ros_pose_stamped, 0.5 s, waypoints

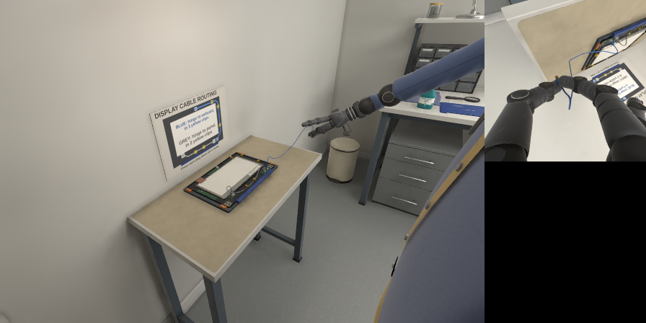R 710 -671 936, 73 43 -54, -12 85 52, 54, tips 0 -17 178, 15 -2 167, -15 122 159. Base. Camera 164 330 1468, 61 -59 -52, -72 -70 -5
pose: {position: {x: 0.7098, y: -0.6715, z: 0.9365}, orientation: {x: 0.054, y: 0.875, z: 0.270, w: 0.398}}
gripper: {position: 0.0542}
thumb: {thumb_x: 0.0000, thumb_y: -0.0168, thumb_z: 0.1779}
index: {index_x: 0.0152, index_y: -0.0025, index_z: 0.1675}
middle: {middle_x: -0.0152, middle_y: 0.1223, middle_z: 0.1591}
base: {forward: 0.0000, left: 0.0000, turn_left: 0.000}

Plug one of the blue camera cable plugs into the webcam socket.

pose: {position: {x: 0.7203, y: -0.6642, z: 0.9390}, orientation: {x: 0.042, y: 0.878, z: 0.272, w: 0.392}}
gripper: {position: 0.0397}
thumb: {thumb_x: 0.0000, thumb_y: -0.0075, thumb_z: 0.1745}
index: {index_x: 0.0152, index_y: -0.0138, index_z: 0.1602}
middle: {middle_x: -0.0152, middle_y: 0.1224, middle_z: 0.1591}
